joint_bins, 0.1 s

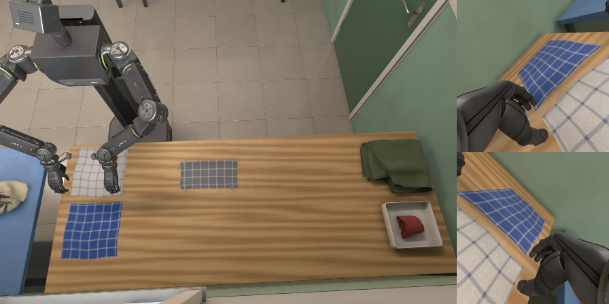R joints 89 36 -122 105 34 -54 96, 540 -127 854, 2 1 -100, 100 3 2, 42, tips 13 12 105, 18 67 105, 3 67 105, -11 67 102, -24 69 92. L joints 87 33 -118 101 36 -54 91, 551 99 854, 2 -1 -100, -100 9 -2, 43, tips 12 -11 104, 18 -67 105, 3 -67 105, -11 -67 102, -23 -69 92. Torso joints 740. Base. Camera 967 634 2217, -38 2 -92, 4 100 0

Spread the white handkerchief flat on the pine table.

124 129 127 136 119 121 137 130 128 129 128 128 128 128 128 128 128 128 128 128 128 128 128 124 130 128 137 119 122 135 133 128 128 128 128 128 128 128 128 128 128 128 128 128 128 128 128 128 128 128
